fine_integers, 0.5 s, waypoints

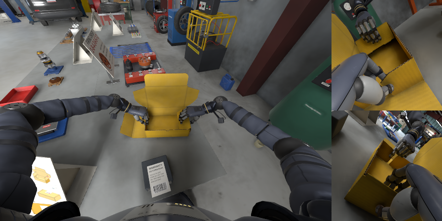R 515 -123 855, -2 34 -94, -4 94 34, 39, tips 15 21 124, 20 75 125, 4 75 125, -13 73 122, -27 74 109. L 512 123 849, -14 -25 -96, -6 97 -24, 0, tips 16 -43 122, 16 -53 125, 7 -45 63, -10 -43 56, -22 -41 51. Base. Head 0 49. Camera 125 0 1414, 66 0 -75, 0 -100 0
51462,-12331,85496,624,-30774,-5440,3940,1514,2078,12447,2032,7510,12518,421,7526,12520,-1268,7287,12184,-2738,7386,10938,51234,12284,84942,567,-29719,3697,0,1626,-4258,12235,1640,-5303,12550,663,-4495,6277,-1033,-4290,5585,-2197,-4131,5058,0,0,0,-2,8557

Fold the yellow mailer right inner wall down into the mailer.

51644,-13006,84015,787,-30513,-3707,1076,1532,3355,12260,2071,6724,12426,438,6975,12418,-1269,6876,12084,-2719,6934,10938,51212,12411,83941,620,-29567,3519,2,2195,-7890,9972,2648,-1149,9640,663,-4493,6262,-1020,-4323,5583,-2155,-4132,5051,-3,-1,0,-7,8557
